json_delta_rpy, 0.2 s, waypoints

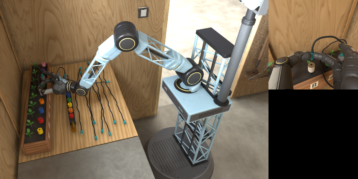R 932 -299 1058, 87 -49 -7, -49 -87 -1, 4, tips 0 -18 159, 30 92 177, 0 9 162, -30 92 177. Base. Camera 822 1015 2073, -28 -70 -66, -93 36 2

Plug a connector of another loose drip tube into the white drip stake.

{"arm": {"position": {"x": 0.1, "y": 0.0, "z": -3.2}, "grip": 0.00, "thumb": {"thumb_x": 0.0, "thumb_y": 14.5, "thumb_z": -8.4}, "index": {"index_x": 0.0, "index_y": 2.2, "index_z": -0.6}, "middle": {"middle_x": 0.0, "middle_y": -23.7, "middle_z": -15.4}, "ring": {"ring_x": 0.0, "ring_y": 2.1, "ring_z": -0.7}}}
